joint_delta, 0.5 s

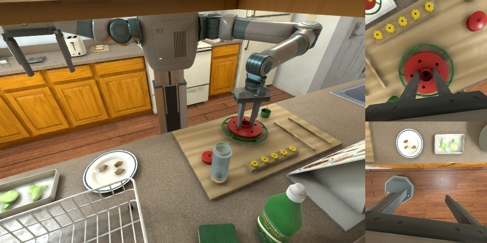R joints 19 104 5 125 -65 101 -145, 353 -489 316, 0 0 -100, 0 -100 0, 128. L joints 88 49 -98 117 84 -82 61, 531 240 59, 0 0 -100, -14 -99 0, 43. Torso joints 782. Base. Camera 1059 -147 519, -79 16 -59, 22 98 -3

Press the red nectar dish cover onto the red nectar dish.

R499500500500500500500500 L503462510400523492426490 B500500500
